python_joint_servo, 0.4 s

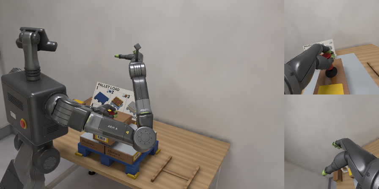R joints 60 52 -22 121 -96 49 -82, 434 -118 1391, 3 100 -3, 100 -3 -2, 96, tips 15 -12 123, 21 106 124, 4 106 125, -13 107 122, -28 104 102. L joints 40 3 -78 116 -31 -111 97, 399 -69 1016, 57 -21 -80, -78 -45 -44, 0, tips 22 -59 115, 23 -66 123, 6 -71 124, -9 -29 80, -18 -32 68. Torso joints 371. Base. Camera -564 -1167 1832, 67 62 -41, 70 -72 5
right.servo_j([1.056, 0.902, -0.382, 2.103, -1.679, 0.860, -1.425])
right.gripper.move(0.096)
right.move_thumb(0.015, -0.012, 0.123)
right.move_index(0.021, 0.106, 0.124)
right.move_middle(0.004, 0.106, 0.125)
right.move_ring(-0.013, 0.107, 0.122)
right.move_little(-0.028, 0.104, 0.102)
left.servo_j([0.694, 0.044, -1.361, 2.032, -0.538, -1.939, 1.687])
left.gripper.move(0.000)
left.move_thumb(0.022, -0.059, 0.115)
left.move_index(0.023, -0.066, 0.123)
left.move_middle(0.006, -0.071, 0.124)
left.move_ring(-0.009, -0.029, 0.080)
left.move_little(-0.018, -0.032, 0.068)
torso.move(0.371)
base.move(0.000, 0.000, 0.000)

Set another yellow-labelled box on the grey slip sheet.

right.servo_j([1.054, 0.904, -0.380, 2.104, -1.678, 0.859, -1.426])
left.servo_j([0.683, 0.043, -1.372, 2.019, -0.548, -1.928, 1.697])
left.move_thumb(0.014, -0.079, 0.098)
left.move_index(0.021, -0.048, 0.117)
left.move_middle(0.005, -0.055, 0.117)
left.move_ring(-0.010, -0.035, 0.089)
left.move_little(-0.018, -0.033, 0.068)
